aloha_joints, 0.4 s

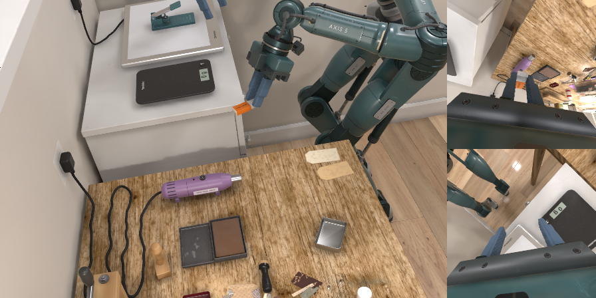R joints 96 -9 -77 41 -76 103 -90, 501 91 1018, -26 19 -95, 58 81 0, 69. L joints 21 79 -11 115 63 -83 47, 457 455 953, 47 18 -86, -36 93 0, 21. Torso joints 341. Camera 558 1373 1628, -1 -75 -66, -98 12 -12
[0.362, 1.378, -0.187, 2.002, 1.092, -1.449, 0.814, 0.19, 1.675, -0.157, -1.344, 0.713, -1.326, 1.795, -1.573, 0.63, 0.341]

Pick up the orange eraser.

[0.528, 1.268, -0.235, 2.006, 1.287, -1.456, 0.313, 0.00, 1.658, -0.193, -1.294, 0.606, -1.276, 1.730, -1.406, 0.57, 0.341]
